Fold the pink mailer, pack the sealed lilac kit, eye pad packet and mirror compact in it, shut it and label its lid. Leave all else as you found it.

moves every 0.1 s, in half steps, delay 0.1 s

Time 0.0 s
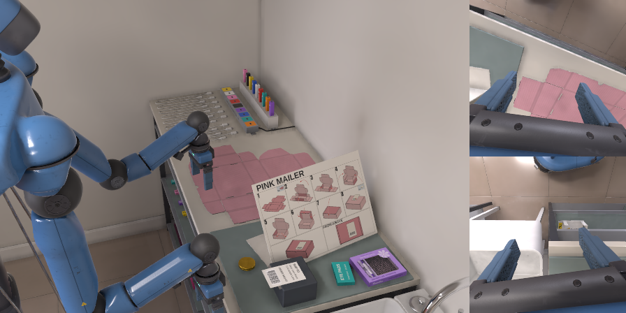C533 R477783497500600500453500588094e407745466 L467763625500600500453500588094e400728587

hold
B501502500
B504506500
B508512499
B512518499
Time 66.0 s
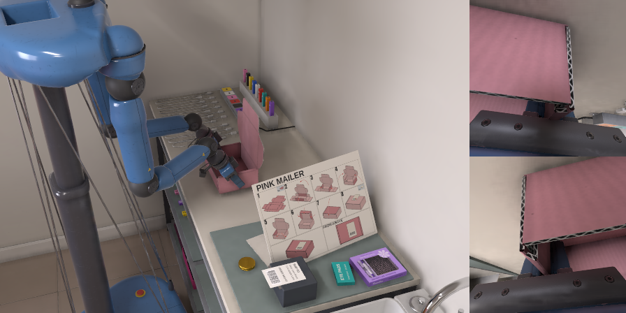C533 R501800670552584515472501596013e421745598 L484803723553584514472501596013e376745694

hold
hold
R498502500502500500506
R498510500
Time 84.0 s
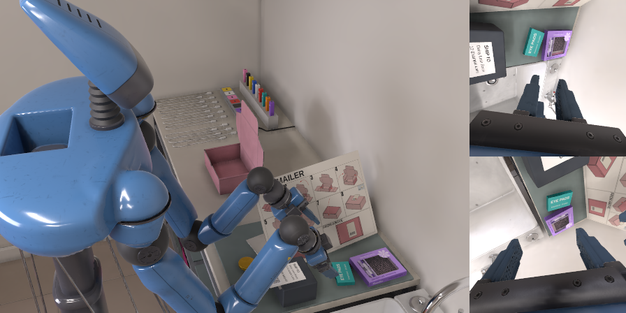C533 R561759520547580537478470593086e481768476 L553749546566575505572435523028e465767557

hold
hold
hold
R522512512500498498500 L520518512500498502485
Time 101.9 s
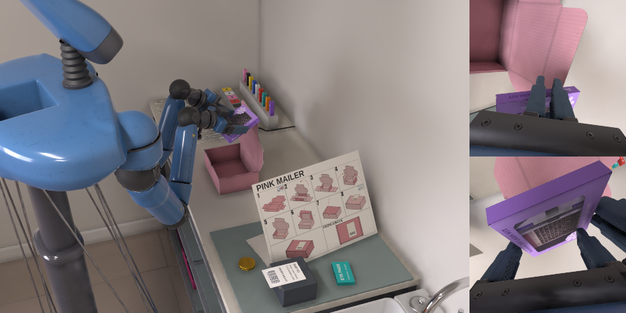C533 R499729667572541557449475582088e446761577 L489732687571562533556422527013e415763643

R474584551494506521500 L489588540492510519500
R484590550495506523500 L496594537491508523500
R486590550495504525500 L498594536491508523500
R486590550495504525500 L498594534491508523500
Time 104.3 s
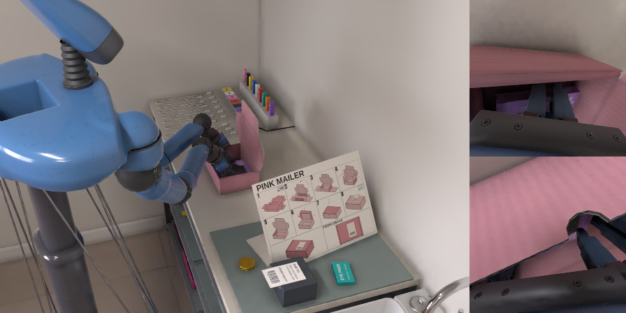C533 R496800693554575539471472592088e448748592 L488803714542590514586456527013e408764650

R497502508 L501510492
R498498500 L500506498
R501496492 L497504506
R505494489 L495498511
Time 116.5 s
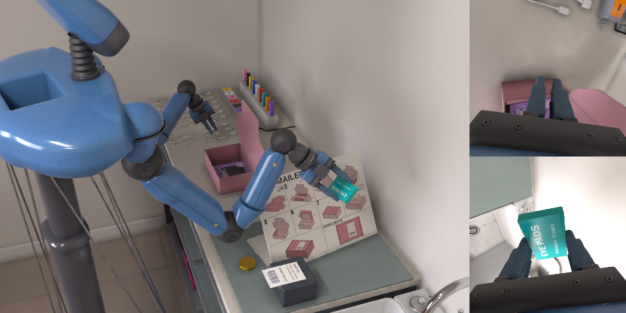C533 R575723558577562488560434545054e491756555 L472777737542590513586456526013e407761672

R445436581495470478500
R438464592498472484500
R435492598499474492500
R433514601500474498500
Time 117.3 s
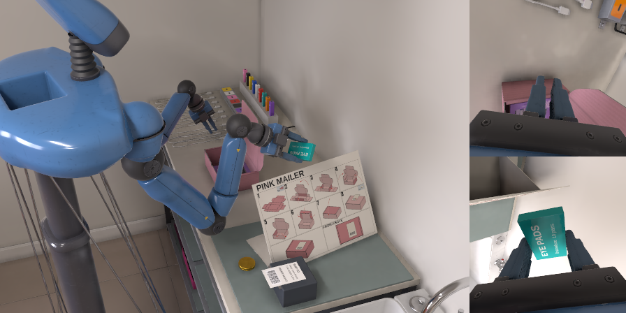C533 R548718599584551520528429564054e476761569 L472777737542590513586456526013e407761672

R435544596493476511500
R435544596493476511500
R435542596493476511500
R435542596489478509500
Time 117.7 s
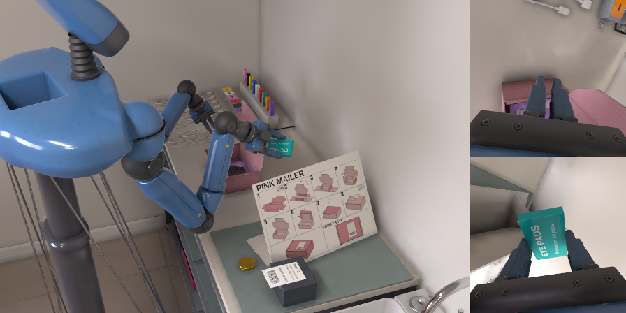C533 R533727621575559531521434572054e467764574 L472777737542590513586456526013e407761672

R435542594487478510500
R437546594485478510500
R439550594483478510500
R444556591481478508500
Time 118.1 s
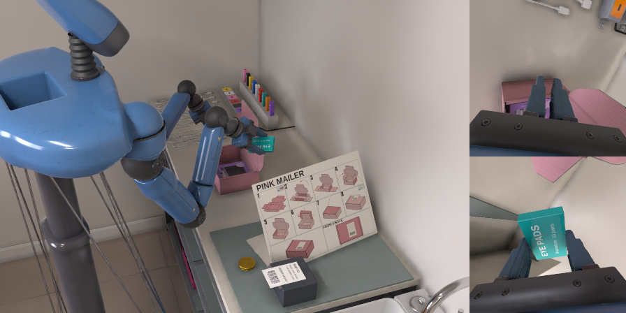C533 R519738642565568536513444582054e459763580 L472777737542590513586456526013e407761672

R450562590479476509500
R456568588477472509500
R462572585475472507500
R467578582473470507500
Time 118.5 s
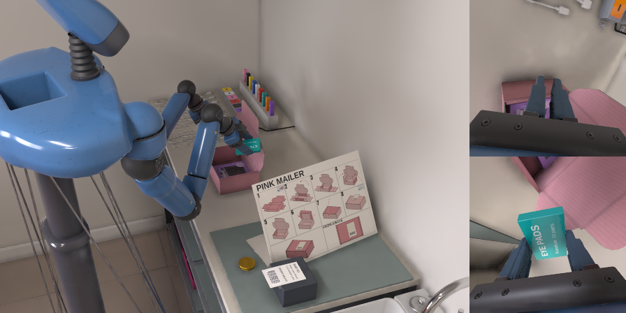C533 R508752662553578534499460592054e455761587 L472777737542590513586456526013e407761672

R471580582471470507500
R473582580469470508500
R475586577467470510500
R479584565467474512500
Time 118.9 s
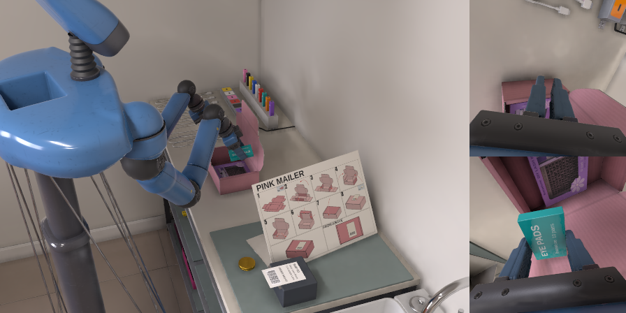C533 R502771680542588524480483596054e455755596 L472777737542590513586456526013e407761672

R484582550469480512500
R490582531479488509500
R495582513491494505500
R500572502
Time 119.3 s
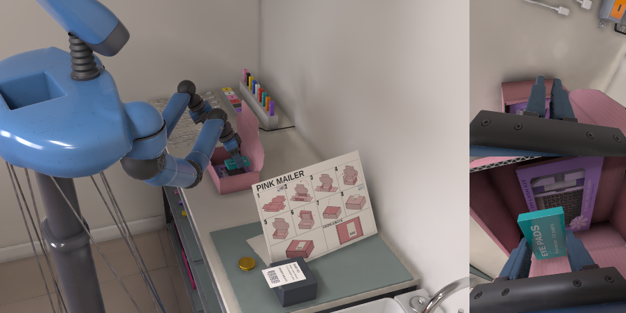C533 R498790690533594511468500595054e456743607 L472777737542590513586456526013e407761672

R504552500
R502528498
R502510498
hold
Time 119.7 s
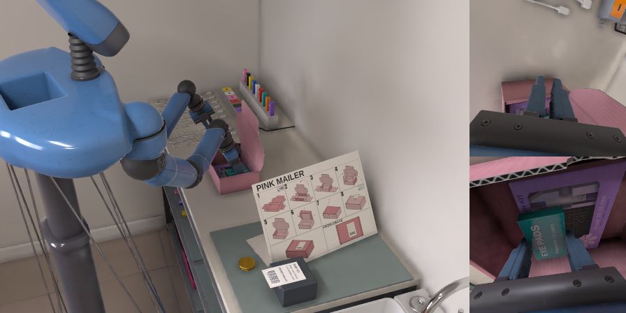C533 R499800690532594511468500595054e456743607 L472777737542590513586456526013e407761672

R500498500
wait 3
R500498498
hold
hold
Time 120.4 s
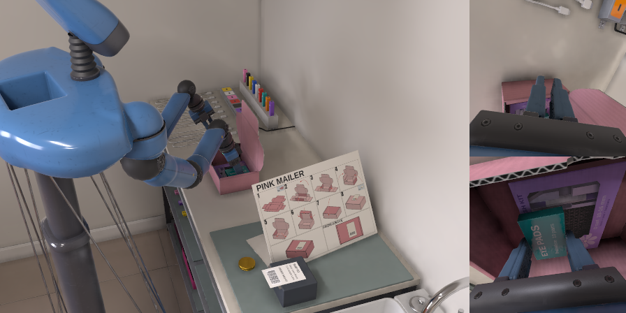C533 R499799690532594511468500595054e456744607 L472777737542590513586456526013e407761672

R500498500500500500516
hold
R500500500
hold
hold
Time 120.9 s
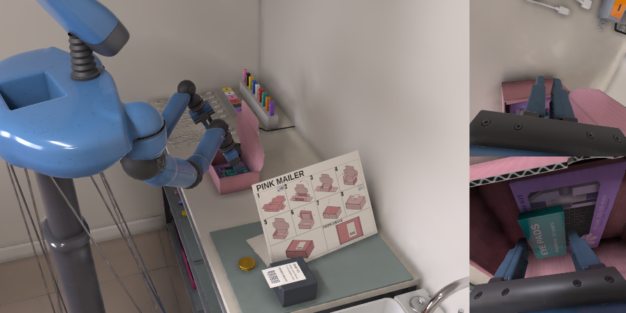C533 R499799690532594511468500595070e456744607 L472777737542590513586456526013e407761672

R500480500
R500452500
R500430486500492496500
R504418465501480490500
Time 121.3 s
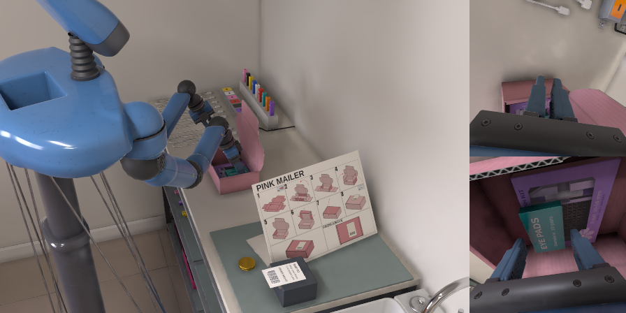C533 R499794690532594511468500595070e456743607 L472777737542590513586456526013e407761672

R507432437500466482500
R510460412493452475500
R510478398485446472500
R509482392478446470500
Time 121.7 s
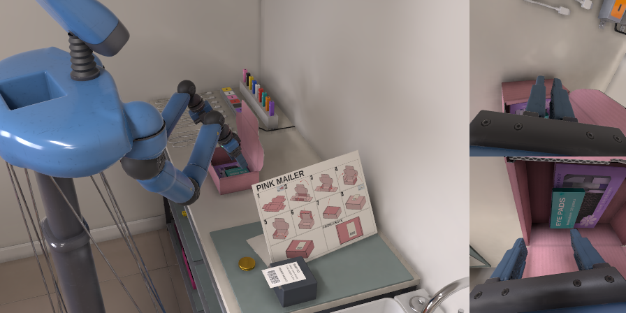C533 R500780678540590519445506583070e454756595 L472777737542590512586456526013e407761672

R509484390471450473500
R509486388463452476500
R509488388459452479500
R509490386457454481500
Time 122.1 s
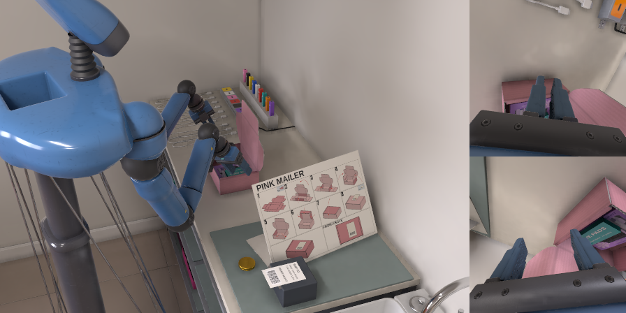C533 R502776654549585519422533552070e449767578 L472777737542590513586456526013e407761672

R508494384455454481500
R508500384454456483500
R506504382452456486500
R507506384450458486500
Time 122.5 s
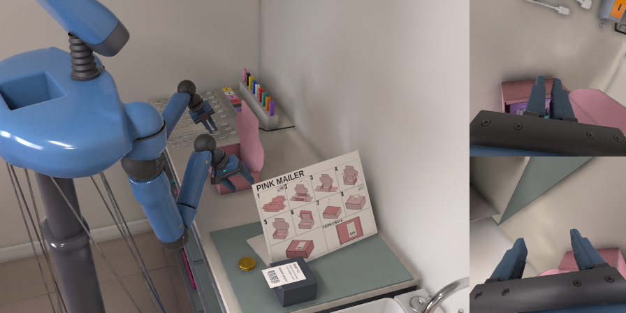C533 R503775629555583511417554508070e445773563 L472777737542590513586456526013e407761672

R508510384450458488500
R508514384448460490500
R507518384447462492500
R507520386445464496500
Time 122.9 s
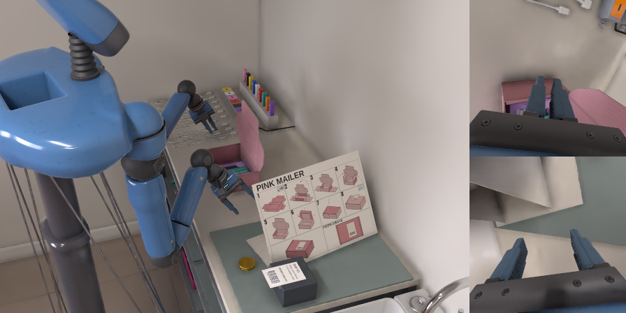C533 R505777604560580500426556461070e439776546 L472777737542590512586456526013e407761672

R507522386444468503500
R505522387440472507500
R503524389441476511500
R503528391443478515500
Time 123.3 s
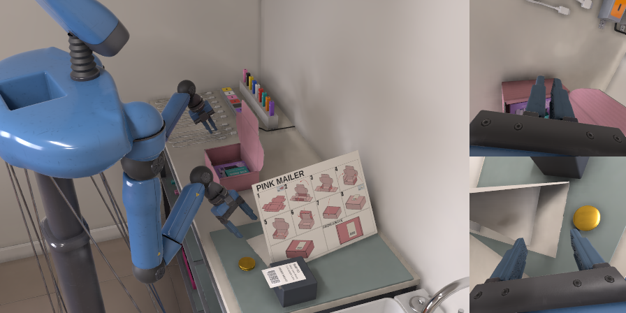C533 R506781579561577482441530425070e430775532 L472777737542590513586456526013e407761672

R502538417457484513500
R499550460479494507500
R499540488
R500518498498500500500
